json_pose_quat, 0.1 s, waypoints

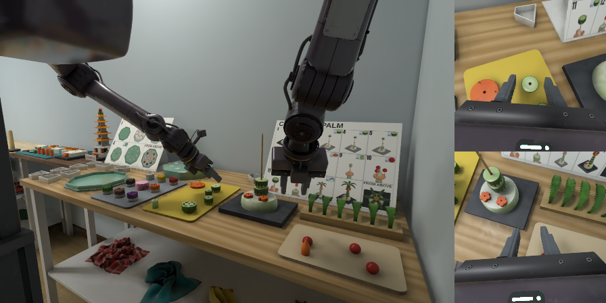R 330 -401 902, 56 13 -82, 23 -97 0, 36. L 519 -91 848, 62 -35 -71, -50 -87 -1, 50. Base. Camera -249 -471 1095, 91 38 -18, 39 -92 0
{"right": {"position": [0.330, -0.401, 0.902], "rotation": [0.036, -0.947, -0.109, -0.299], "gripper": 0.036}, "left": {"position": [0.519, -0.091, 0.848], "rotation": [0.097, 0.892, -0.240, 0.372], "gripper": 0.050}, "base": [0.000, 0.000, 0.000]}

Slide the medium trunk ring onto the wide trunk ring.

{"right": {"rotation": [0.037, -0.947, -0.110, -0.300]}, "left": {"position": [0.526, -0.096, 0.819], "rotation": [0.097, 0.894, -0.240, 0.367]}}
